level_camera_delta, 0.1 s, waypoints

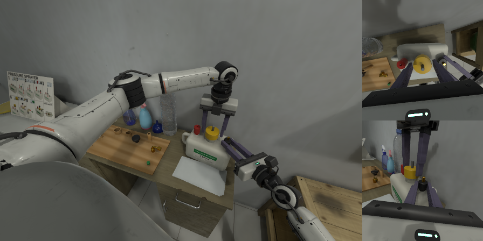R 203 450 385, -36 17 92, 93 0 37, 29. L 139 416 421, 0 100 0, 93 0 -37, 69. Base. Head 36 40. Camera 596, 0 64 77, 100 0 0

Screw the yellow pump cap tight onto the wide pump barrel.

R500500500500500500472 L500500500500471500500 B500500500 E499500
